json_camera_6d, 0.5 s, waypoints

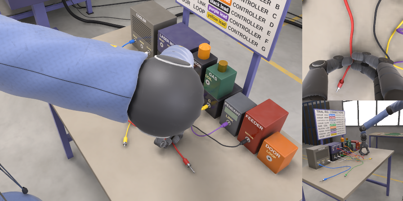R 71 149 1083, 7 75 66, 66 -53 53, 0, tips 0 -11 160, 15 7 160, -15 6 161. Base. Camera 874, 0 -71 -70
{"arm": {"position": [0.071, 0.149, 1.083], "rotation": [-0.744, -0.404, 0.533, 0.665, -0.526, 0.530], "gripper": 0.000, "thumb": [0.000, -0.011, 0.160], "index": [0.015, 0.007, 0.160], "middle": [-0.015, 0.006, 0.161]}, "base": [0.000, 0.000, 0.000]}

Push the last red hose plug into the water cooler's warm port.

{"arm": {"position": [0.071, 0.137, 1.069], "rotation": [-0.750, -0.398, 0.529, 0.658, -0.531, 0.533], "gripper": 0.025, "thumb": [0.000, -0.024, 0.158], "index": [0.015, 0.023, 0.160], "middle": [-0.015, 0.023, 0.160]}, "base": [0.000, 0.001, 0.000]}
